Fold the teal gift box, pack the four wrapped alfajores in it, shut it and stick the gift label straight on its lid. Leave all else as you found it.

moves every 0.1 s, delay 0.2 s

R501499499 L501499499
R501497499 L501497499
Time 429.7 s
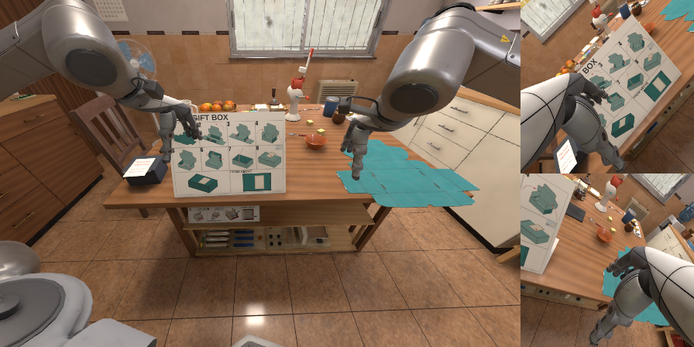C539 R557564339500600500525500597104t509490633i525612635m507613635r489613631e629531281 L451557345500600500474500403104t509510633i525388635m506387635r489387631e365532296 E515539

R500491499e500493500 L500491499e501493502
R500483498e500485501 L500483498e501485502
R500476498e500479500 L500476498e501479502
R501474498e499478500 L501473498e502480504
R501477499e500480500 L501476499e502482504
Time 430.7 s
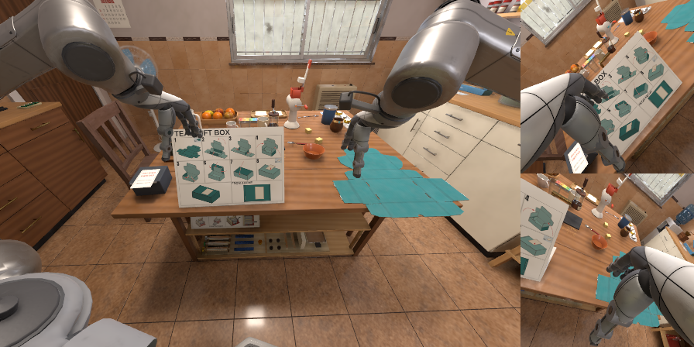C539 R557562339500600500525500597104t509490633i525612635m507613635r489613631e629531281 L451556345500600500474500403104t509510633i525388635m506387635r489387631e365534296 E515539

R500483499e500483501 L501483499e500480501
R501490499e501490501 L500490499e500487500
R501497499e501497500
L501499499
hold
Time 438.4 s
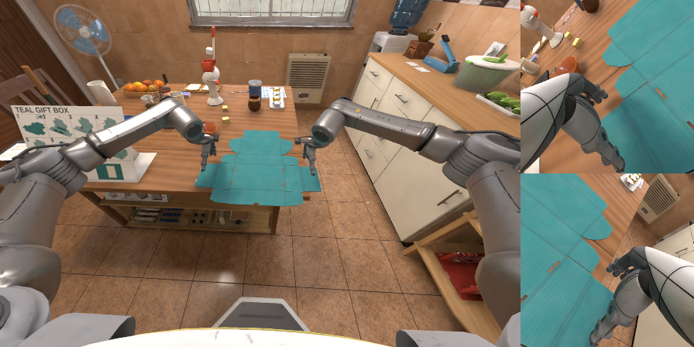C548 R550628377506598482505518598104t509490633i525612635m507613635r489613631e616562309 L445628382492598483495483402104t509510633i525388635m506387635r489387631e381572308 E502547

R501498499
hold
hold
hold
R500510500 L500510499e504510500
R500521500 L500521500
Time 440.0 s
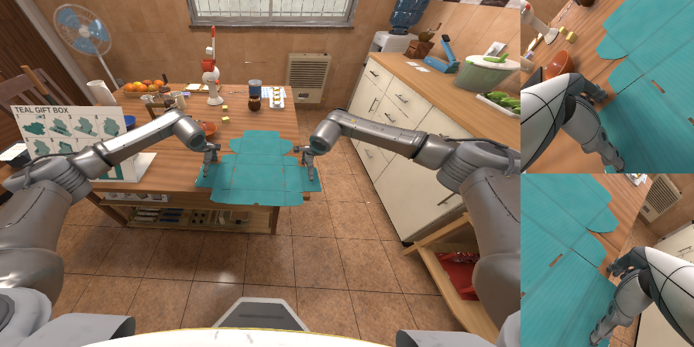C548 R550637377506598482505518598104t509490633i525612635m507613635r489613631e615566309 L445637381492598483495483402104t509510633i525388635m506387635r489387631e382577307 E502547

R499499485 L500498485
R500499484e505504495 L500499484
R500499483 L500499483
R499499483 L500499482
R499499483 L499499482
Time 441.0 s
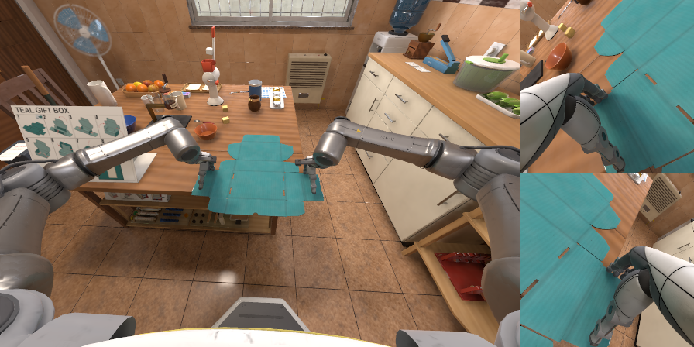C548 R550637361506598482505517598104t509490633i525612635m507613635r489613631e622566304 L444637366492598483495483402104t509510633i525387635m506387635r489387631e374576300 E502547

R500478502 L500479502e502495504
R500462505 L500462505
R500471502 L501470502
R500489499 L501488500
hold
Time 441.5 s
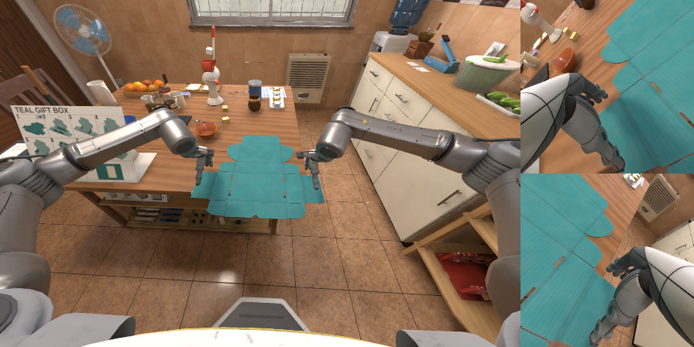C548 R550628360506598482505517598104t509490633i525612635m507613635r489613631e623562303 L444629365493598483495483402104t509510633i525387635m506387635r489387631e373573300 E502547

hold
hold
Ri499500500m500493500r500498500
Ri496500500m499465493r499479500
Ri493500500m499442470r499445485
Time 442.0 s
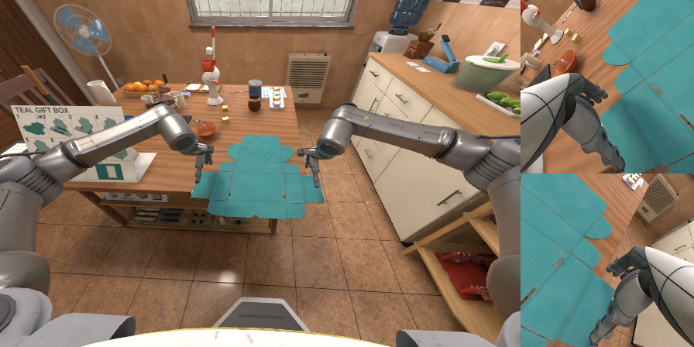C548 R550626360506598482505518598104t509490633i525612635m507613635r489613631e623560304 L444626365493598483495483402104t509510633i525387635m506387635r489387631e373571301 E502547

Ri493500500m500449452r500439458
Rm501475460r501460444
Rm501493480r502487460
Rm501498492
Rm501500495r501500495
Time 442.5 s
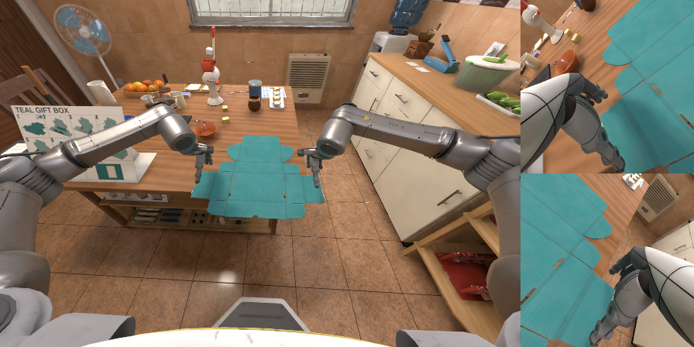C548 R550626360506598482505518598074t509490633i517612634m506548589r488545589e623560304 L444626365493598483495483402104t509510633i525387635m506387635r489387631e373571301 E502547

Rm500500497r500500498
hold
hold
R496495507500518501500t501505501i500492502 L522500504503504497500
R492492514500536503500t501509501i500488502 L545501509507509494500
R490492517501543503500t502511501i500487501 L554503511508510493500
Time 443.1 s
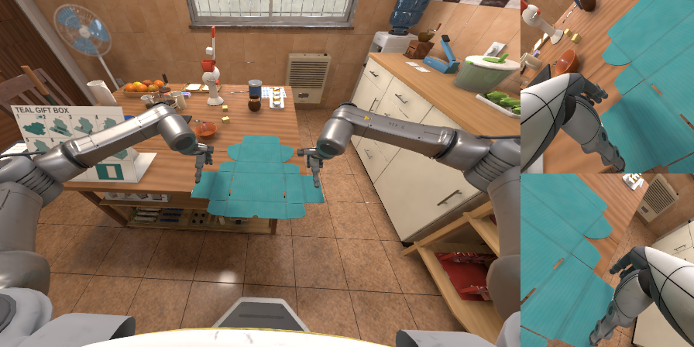C548 R550626360506598482505518598073t509490633i516612634m507547581r489543571e623560304 L444626365493598483495483402104t509510633i525387635m506387635r489387631e373571301 E502547

R490492517501544502500t502510500i500490499 L553504510508509493500
R489492516500544502500t502509499i500491496 L549505508507508494500e526520514
R488495515500545503500t502509495i500491492e463499522 L543508505506506495500
R488498515500545502500t502509492i500491490e463483522 L536513502504504496500
R489500515500544502500t503509490i500496495e462476521 L531516500
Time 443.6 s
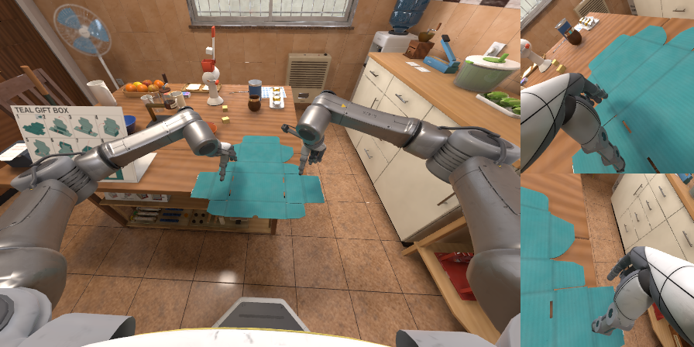C548 R545622368489598484564519575051t511504634i516595635m507547581r489543571e608563314 L467628371501600494480495402104t509510633i525387635m506387635r489387631e385579309 E502547

R491500513501538502500t501504495i500496496e467483516 L524517499
R493499510501530502500t501503496i500497498e475486511 L518516498
R496499505500517501500t501502498 L510515498
R499499501500506500500 L504512499
R500499499t499500503i500498499 L501506499
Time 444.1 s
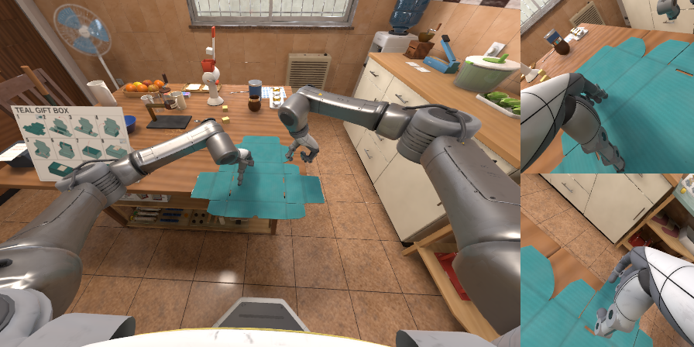C548 R538622377476597499597524504031t514517624i517582624m507547581r489543571e592554323 L485637372505600498475499403104t509510633i525387635m506387635r489387631e396587313 E502547

Rt500505502i501493498m500500498r500500498 L500505498
Rt500501500i500499500m500500499r500501500
Rt500504498i500498500m500500499r500500499
Rt500499498i499504501m500500501r500500501 Lm501499501
hold
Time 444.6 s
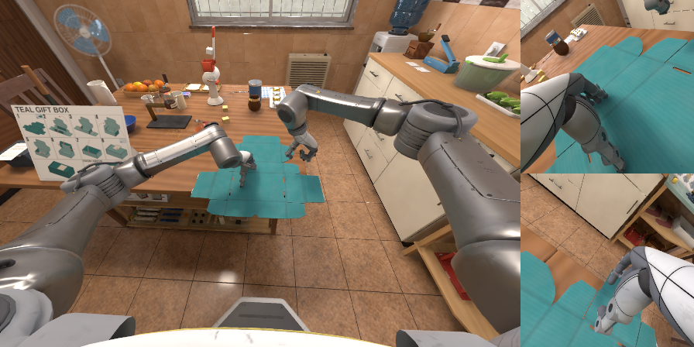C547 R538622378476597500597524499026t515521624i517578623m507547579r489544571e590553324 L486639373505600501475502403104t509510633i525387635m506388635r489387631e397589313 E502547

hold
R501499499i500501500
Lm501498501
hold
hold
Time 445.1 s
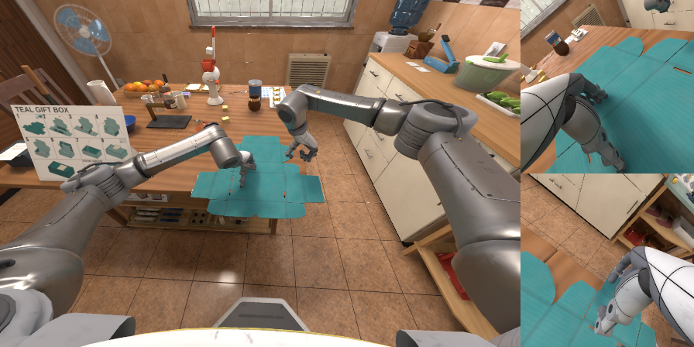C547 R538622378476597500597524499028t515520622i516581623m507547580r489544571e590553324 L486639373505600501475502403104t509510633i525387635m506388635r489387631e396589313 E502547

R504517505 L500506499
R507533510 L500508499m502498501
R507536510 L500509499m502497501
R504530507 L500510499
R501524504
R499519501
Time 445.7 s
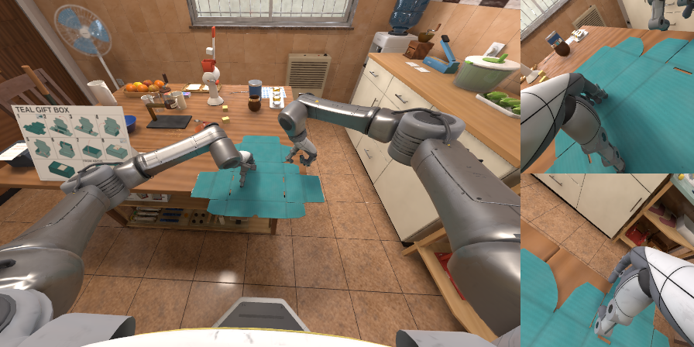C547 R540632381476597500597524499028t515520622i517581623m507547580r489544571e588559325 L486639373505600502476503403104t509511633i525387635m506389635r489387631e396589313 E502547

R495510500 Lm502495501
R493503500 Lt500498501
R492500501
R492499501 Lm502494501
R495499500 Lt500497501
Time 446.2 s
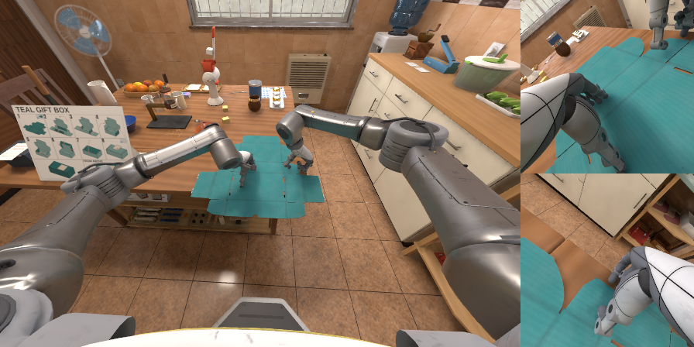C547 R538640382476597500597524499028t515520622i517581623m507547580r489544571e585563325 L486639373505600502476504403104t509511633i525387635m506389635r489387631e397589313 E502547

hold
R500497500i500497500 Lm502493501
R499493500
R499490500
R498489500i500496499 Lm502492500
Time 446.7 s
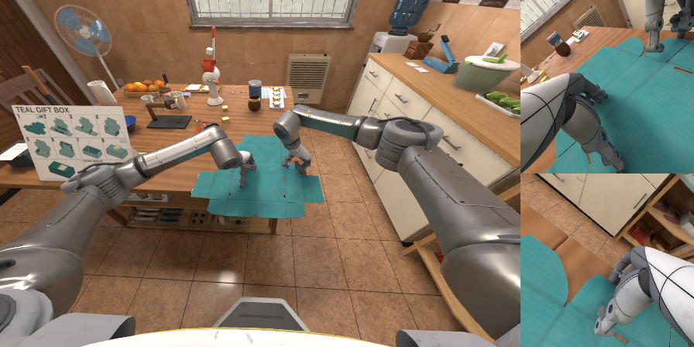C547 R536640383476597500597524499029t515520622i516584624m507547580r489544571e584563326 L486639373505600502476504403104t509511633i525387635m506389636r489387631e397589313 E502547

R495486500
R492483500i501495499
R489482500 Lt500497501m502492500
R488484501i501494499 Lm502491500
R494489500
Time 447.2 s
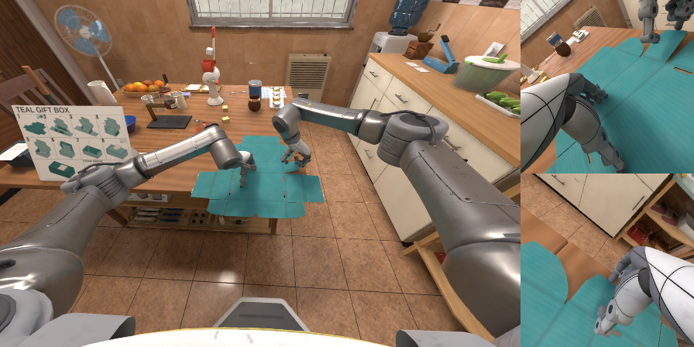C547 R534633383476597500597524499029t515520622i516584624m507547580r489544571e583559326 L486639373505600502476504403104t509511633i525387635m506389636r489387631e396589313 E502547

R503495500i501494499 L500510499m502491499
R513506500
R520516500i499502500
R520525499i499504501
R516528499
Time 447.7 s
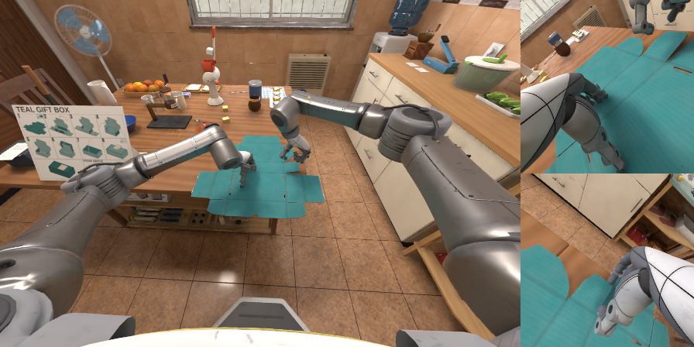C547 R533628383476597500597524499026t515520622i517578623m507547580r489544571e584557327 L486639373505600502476503403104t509510633i525387635m507387635r489387631e397589313 E502547

R509519499
L500509499497501500500m500496501
R500500500 Lm500497501
Lm500498501
Lm500499501
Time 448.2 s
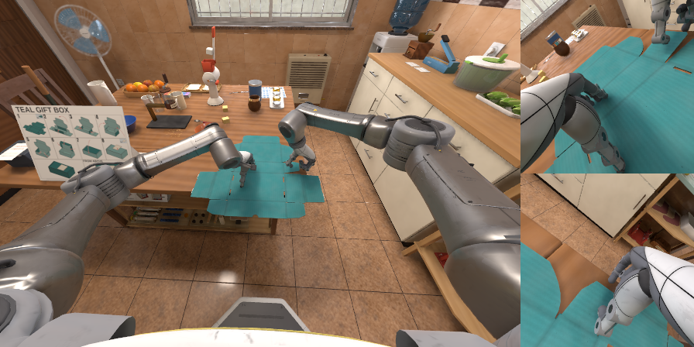C547 R541639382476597500597524499028t515520622i516581624m507547580r489544571e588562325 L486639373505600502475503403104t509511633i525387635m507384635r489387631e397589313 E502547

Lt500496501m500500501
R500500500 Lm500501501
Lm500502501
Lm500502502
R500500500 Lm500503502
Lm500504502
Lt501495502
R496501500 Lm500505502
R489503501 Lm500506502
R484502501
R483498501 Lt501494502m500507502
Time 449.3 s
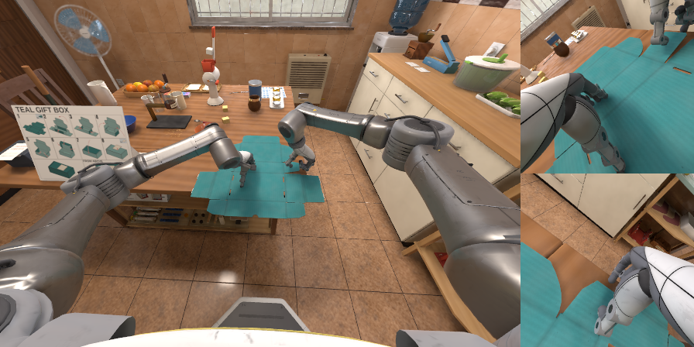C547 R540639382476597500597524499028t515520622i516581624m507547580r489544571e587562325 L486639373505600502475503403104t509511633i525387635m506384635r489387631e396589313 E502547

R484491500 Lm500507502
R484482500 Lm500508502
R481478501
R478480501 Lt501493502m500509503
R473486501 Lm500510503
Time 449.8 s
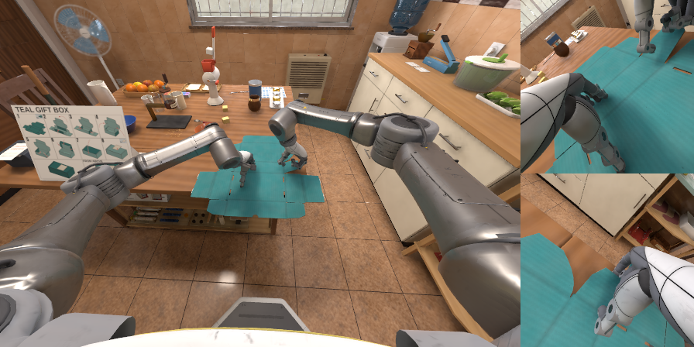C547 R531636383476597500597524499028t515520622i516582624m507547580r489544571e580561327 L486639373505600502475503403104t509511633i525387635m506384635r489387631e396589313 E502547

R469492501i501497499
R468500501i501496499 Lm500511502
R469507502
R485498500i500497499 Lm500512502
R510478497 Lt501493502m500512502
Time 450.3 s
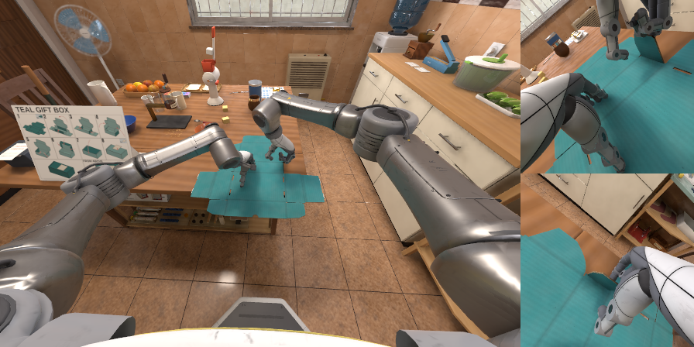C547 R517630383476597500597524499028t515520622i517582623m507547580r489544571e567558329 L486639373505600502475503403104t509510633i525387635m507384635r489387631e397589313 E502547

R530466492501502501500i500498500 Lm500512502
R538470484500505501500i500499500 Lm500513502
R534480473500512502500i500501501e542480493
R526491459500522503500e540483491 Lm500514502
R520497449500528504500e537490490
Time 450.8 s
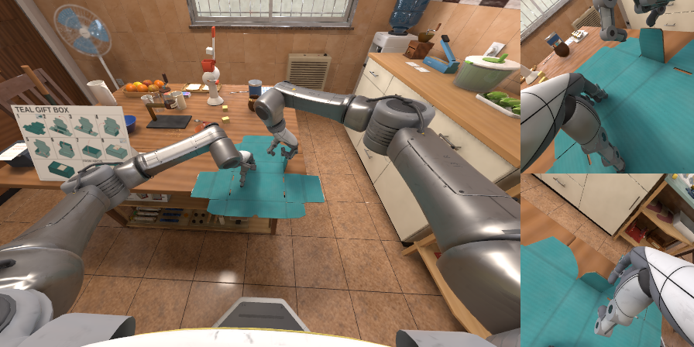C547 R522620380476597502597525496027t515520622i517579623m507547580r489544571e576552328 L486639373505600502475503403104t509511633i525387635m507385635r489387631e396589313 E502547

R517501445500530504500i500501500e537495487 Lt501493502e503503500
R511502446501531505500e534502487 Lm499515502
R503505449502531506500e528509488
R494509452504531506500
R484512455506531506500 Lm500516502
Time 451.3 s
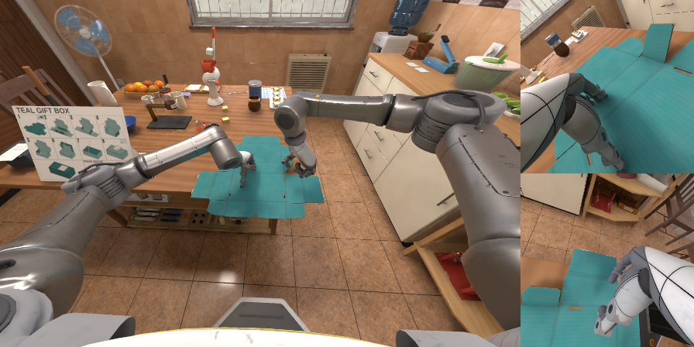C547 R532618356473594519582533453028t515520622i517581624m507547580r489544571e597547322 L486640373505600502475503403104t509510633i525387635m507385635r489387631e396589313 E502547

R475515458507532506500 Lt501492502
R466518461509532507500
R460521463511532507500 Lm500517502
R458521464511531507500
R466517471508525506500
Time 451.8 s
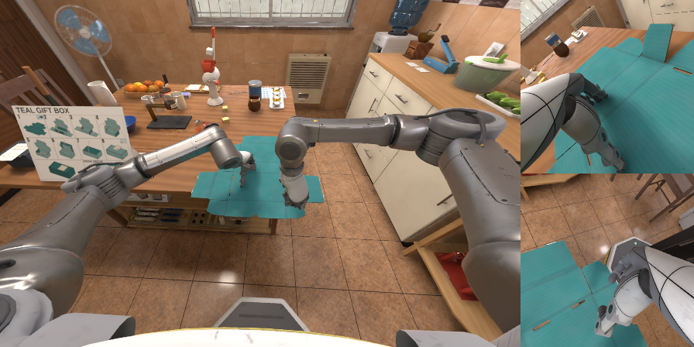C547 R522625334482586547539550423028t515520622i517581624m507547580r489544571e599555321 L486640374505600502475503403104t509510633i525387635m506385635r489387631e396589313 E502547

R483508484504512504500 Lm500518502
Lt501492502
hold
Lm500518503
R500508501
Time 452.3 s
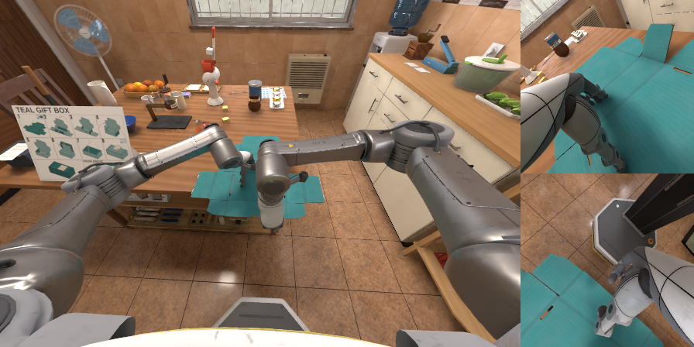C547 R510631323495578562507562422028t515520622i517581624m507547580r489544571e588563324 L487639374506600502475503403104t509509633i525387635m507386635r489387631e397589313 E502547

R500521501
R501528503
R501525508
R501516512500500500500
R501505517 Lm500517502
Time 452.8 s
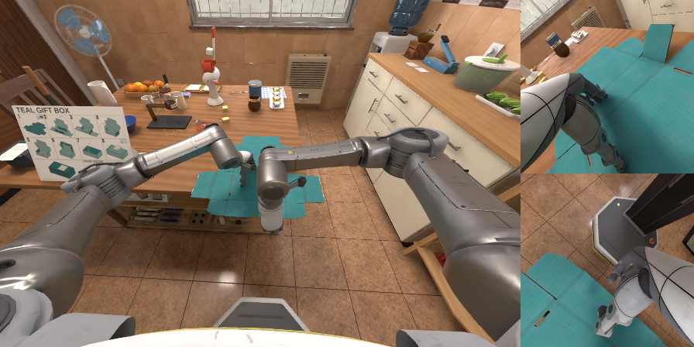C547 R510638324494579561507562422028t515520622i517581624m507547580r489544571e588568323 L486639374506600502475503403104t509509633i525387635m507387636r489387631e397589313 E502547

R501493518498500500500
R501480516495500500500
R501473516492500499500
R501470519489500499500 Lm499517501
R501474524487500499500i500494499 Lm499515501
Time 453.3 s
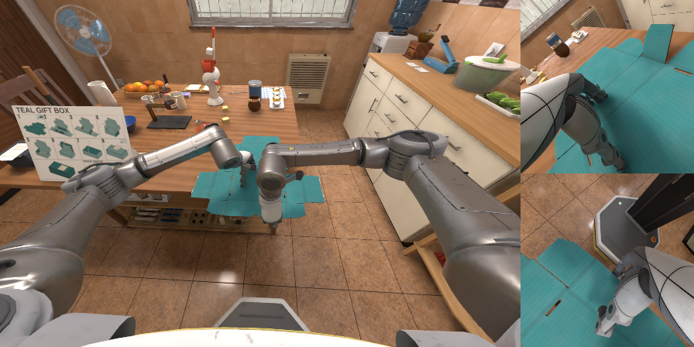C547 R510639332494581558508558419029t515520622i516583624m507547580r489544571e589567323 L486639374505600502475503403104t509509633i525387635m507387636r489387631e397589313 E502547

R500479530487500499500i501491498 Lm499512501
R500488534487500499500i501489498 Lm500510501
R500497537487500498500i501489498 Lt501495501
R501505536488500498500i501489498 Lm500509501
R501512534489501499500 Lm500508502
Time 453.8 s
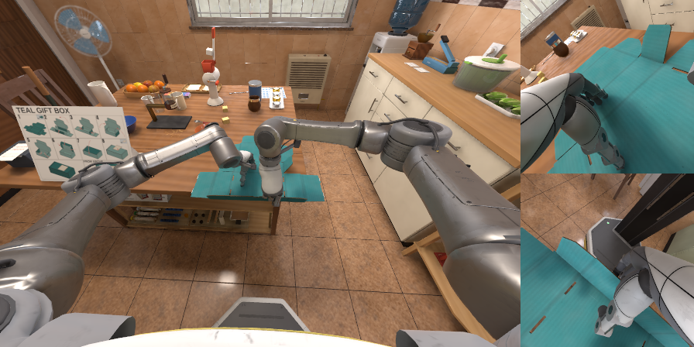C547 R511628343496592540509540409031t515520622i516587624m507547580r489544571e586563325 L486639374505600501475502403102t509508634i525387635m506392636r489387631e397589314 E502547

R502508516492499499500i501490498 Lm500507502
R503494488497496499500 Lt500497500m500507502
R507483469501495500500 Lt500498500m500506502
R515481465501496500500i500498500 Lt500499500m500505502
R524484468500497500500i500500501 Lm500504502
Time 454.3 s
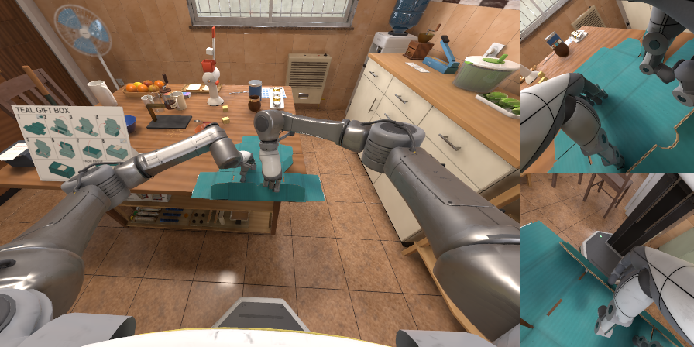C547 R512630353498598520512520403026t515520622i517577622m507547580r489544571e578565326 L487639373506600502475503403102t509507633i525387635m506391635r489387631e397589313 E502547

R531487473i499502501
R537489475i499503501 Lm500503502
R539490476i499504500 Lm500502502
R530492481i499504500 Lm500501502
R515496491
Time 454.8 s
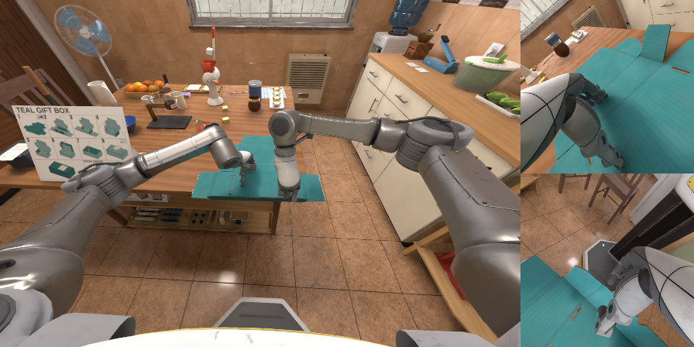C547 R525621337496598522516522404026t515520622i517577623m507547580r489544571e596560322 L486639373505600502475503403102t509507633i525387635m506391635r489387631e397589313 E502547

Lm501500502
Lm501499502
R500500499 Lm501499501
Lm501498501
R503508504 Lm501497501
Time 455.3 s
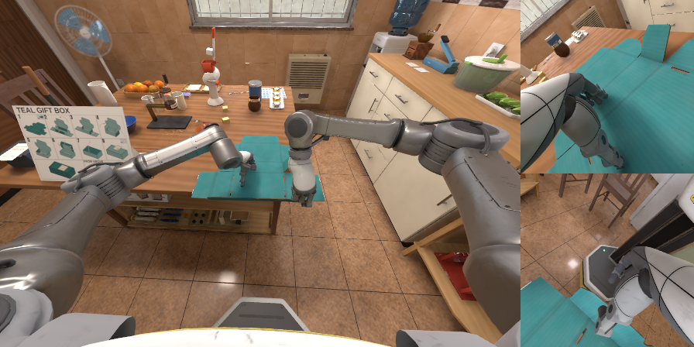C547 R533619333496598521516521404028t515520622i517581623m507547580r489544571e604559318 L486639374505600502475503403102t509507633i525387635m506391636r489387631e397589313 E502547

R506523513500499500500
R507532516500498500500 Lm501496501
R506532512500498500500
R503521513500494500500 Lm501495501
R500505520501487500500 Lm501494500
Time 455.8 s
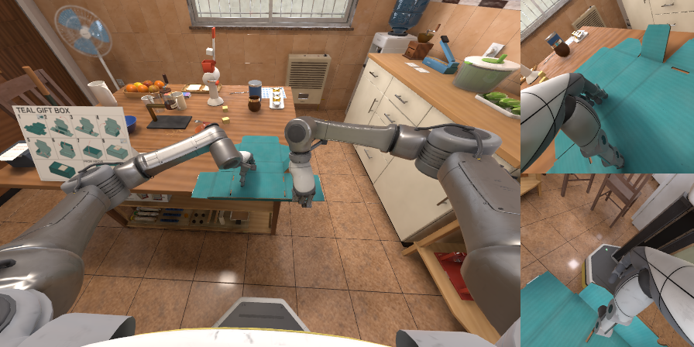C547 R535628337496598520517521404028t515520622i517581623m507547580r489544571e604563318 L486639374505600502475503403101t509506633i525387635m506390636r489387631e397589313 E502547

R495494526501478500500
R489494528501469499500 Lm501494500
R481494526501462499500e465476517 Lm501494500
R474493520501459500500i500499500e461473517 Lm501493500
R470494512501458500500e464479513 Lm501492500
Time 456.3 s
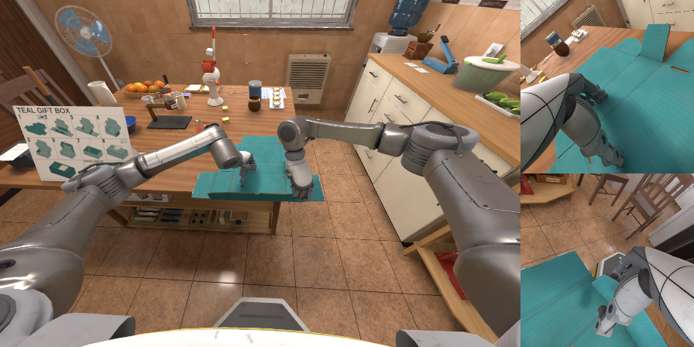C547 R533631348490598518546521414029t515520622i516582623m507547580r489544571e595562322 L486639374505600501475503403101t509506634i525387635m506390635r489387631e397589314 E502547

R468495505501458499500
R467497498501462499500i500498500 Lm501491500
R467500491501468500500
R482495491i500498500 Lm500490500
R507482499500505500500i500498500e505484499 Le502504499
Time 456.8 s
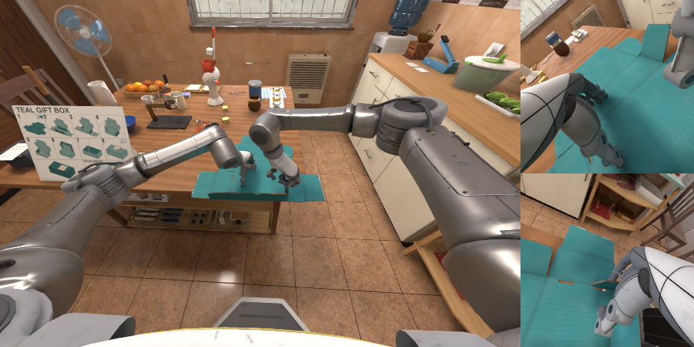C547 R517628352481598506593520469029t515520622i516582623m507547580r489544571e577551328 L486639373505600501475503403101t509506634i525387635m507390635r489387631e397589313 E502547

R524473503500518502500e520476496 Lm500490500
R528470499502517504500e532476492 Lm500490499
R531480492504508508500
R538498484507497514500i500501500
R544510478510490518500e579510465 Lm500497500
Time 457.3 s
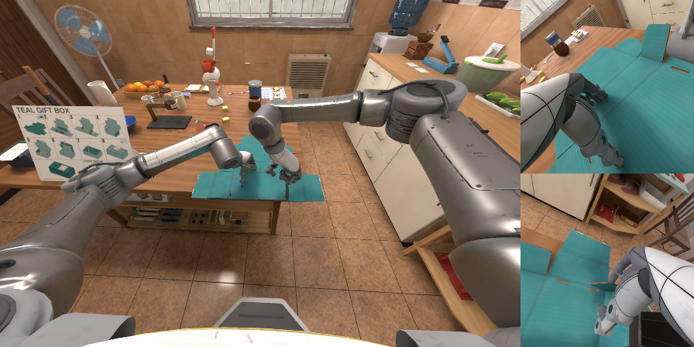C547 R520619350478597509591523467027t515520622i517580624m507547580r489544571e582542327 L486639373505600501475503403103t509506633i525387635m506386635r489387631e397589313 E502547

R546514475511488520500e583514453 Lm500498501
R545514476511487520500 Lm500500501
R544515476512486519500 Lm501501501
R534511481509489515500 Lm501502501
R517505490504495507500 Lm501502501
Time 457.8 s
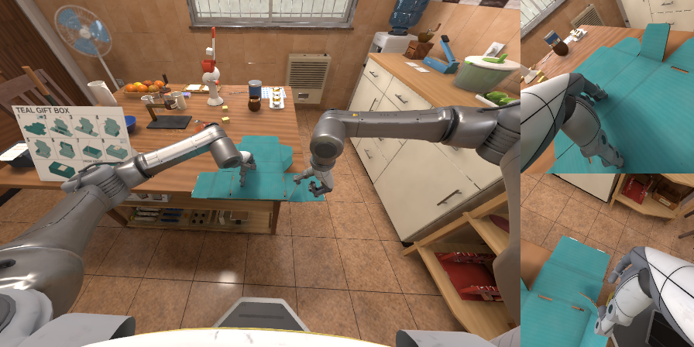C547 R538621341450585519584553484028t515520622i517581624m507547580r489544571e622545306 L486639373505600500475502403104t509506633i525387635m506382635r489387631e396589313 E502547

Lm501504501
Lm501505502
Lm501505502
R500499500500500500500 Lm501506502
R500503500 Lm501507502
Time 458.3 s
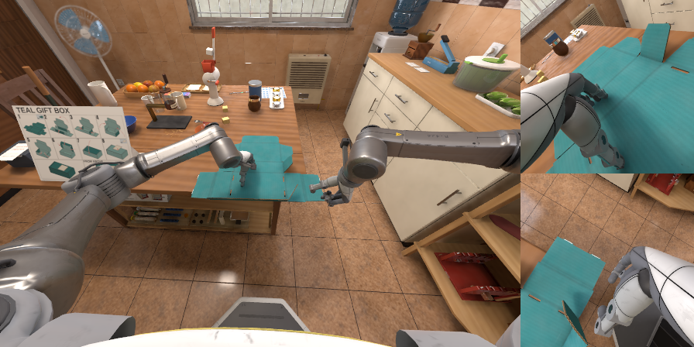C547 R549624335435573520574567501028t515520622i517581624m507547580r489544571e636546291 L486639373505600501475502403104t509507633i525387635m506383634r489387631e397589313 E502547

R502519500 Lm501508502
R505535501
R507541503 Lm500509502
R506536506 Lm500510502
R503521514 Lm500511502
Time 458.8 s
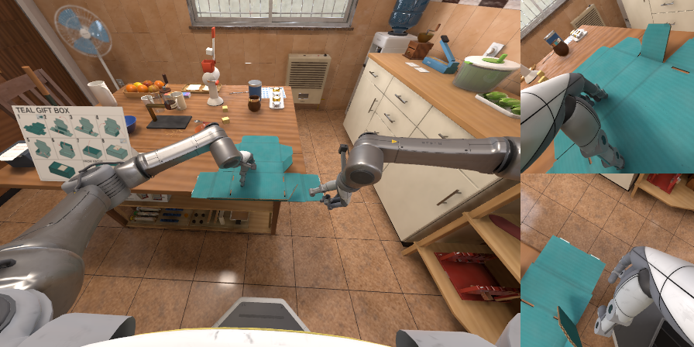C547 R550632336434573520574567501028t515520622i517581624m507547580r489544571e636550291 L486639374505600501475502403104t509508633i525387635m507383635r489387631e397589313 E502547

R501505520
R499488516 Lm501512502
R495474509e497486505
R488465503e494480508 Lm501513502
R480462501 Lm501513503
